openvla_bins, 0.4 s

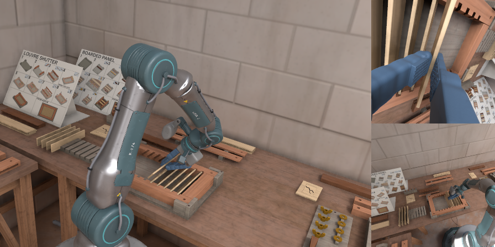R -73 148 1297, -63 51 59, -59 -80 6, 5. Base. Camera 761, 10 -90 -42

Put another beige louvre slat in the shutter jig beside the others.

119 134 136 130 121 133 0 128 128 128
